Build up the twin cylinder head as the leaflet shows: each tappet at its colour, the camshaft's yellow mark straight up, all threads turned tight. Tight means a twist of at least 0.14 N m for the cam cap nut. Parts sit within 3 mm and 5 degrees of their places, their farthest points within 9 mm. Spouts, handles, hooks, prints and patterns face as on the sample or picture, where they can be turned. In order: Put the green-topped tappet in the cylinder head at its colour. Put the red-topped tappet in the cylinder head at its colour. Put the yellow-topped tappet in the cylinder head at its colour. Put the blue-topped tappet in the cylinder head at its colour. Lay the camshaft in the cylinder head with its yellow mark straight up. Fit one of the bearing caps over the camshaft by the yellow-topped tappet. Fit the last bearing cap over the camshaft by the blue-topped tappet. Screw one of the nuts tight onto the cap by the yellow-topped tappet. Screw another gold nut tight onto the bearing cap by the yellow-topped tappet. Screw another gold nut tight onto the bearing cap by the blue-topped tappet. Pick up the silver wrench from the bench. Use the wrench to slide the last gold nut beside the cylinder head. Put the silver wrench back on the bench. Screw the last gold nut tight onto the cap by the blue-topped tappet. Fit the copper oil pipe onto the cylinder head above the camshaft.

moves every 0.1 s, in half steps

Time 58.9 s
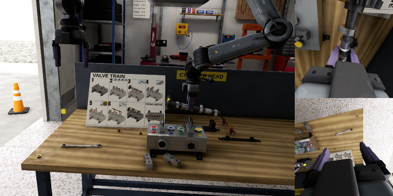C517 R431536458500600500400500504094e393412492 L556589511501599516503484599032e623498472

L445450430466500503500
L443454428466500503500
L441460428466500503500
L441468426464500501500
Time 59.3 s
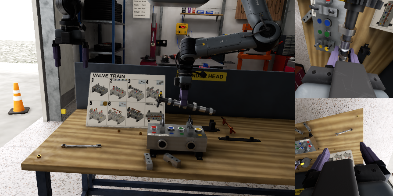C517 R431536458500600500400500504094e393412492 L543580494500599486503514599032e612501470

L439478422462502502500e446518510
L439494426464502503500e460506498
L447514432466500503500e455486466
L458532444472498503500e440472448
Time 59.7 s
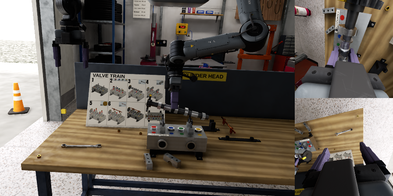C517 R431536458500600500400500504094e393412492 L532581481499593464503536593032e600501467

L470544461480498501500e434470451
L483542477488500500500e447478472
L492528488e469488485
L496510494496500502500e486494495
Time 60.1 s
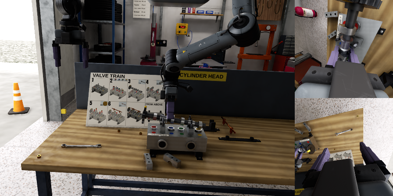C517 R431536458500600500400500504094e393412492 L528592475499590456503544590032e588496461

Le496496496
L498492498
hold
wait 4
L498494498498502502500
